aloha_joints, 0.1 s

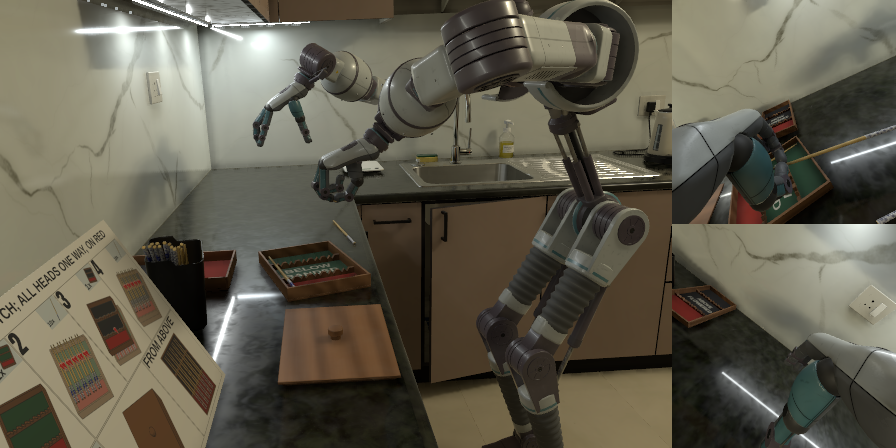R joints 74 65 -40 121 -124 82 -135, 677 -332 1067, 0 0 -100, 100 0 0, 119, tips 21 -14 152, 30 130 154, 6 130 155. L joints 120 44 -115 135 30 -77 110, 599 62 959, 16 -10 -98, -99 -5 -16, 0, tips 24 -49 133, 28 -66 135, 9 -55 81. Torso joints 471. Base. Camera 814 1361 1284, -16 -95 -28, -98 18 -4
[2.087, 0.764, -2.000, 2.359, 0.524, -1.349, 1.923, 0.00, 0.024, -0.049, 0.133, 0.028, -0.066, 0.135, 0.009, -0.055, 0.081, 1.288, 1.140, -0.697, 2.110, -2.167, 1.439, -2.364, 1.00, 0.021, -0.014, 0.152, 0.030, 0.130, 0.154, 0.006, 0.130, 0.155, 0.471, 0.000, 0.000, 0.000]

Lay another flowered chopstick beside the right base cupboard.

[2.024, 0.652, -1.980, 2.305, 0.554, -1.381, 1.986, 0.00, 0.025, -0.052, 0.132, 0.028, -0.064, 0.134, 0.009, -0.055, 0.081, 1.288, 1.141, -0.695, 2.111, -2.165, 1.437, -2.364, 1.00, 0.021, -0.014, 0.152, 0.030, 0.130, 0.154, 0.006, 0.130, 0.155, 0.470, 0.000, 0.000, 0.000]
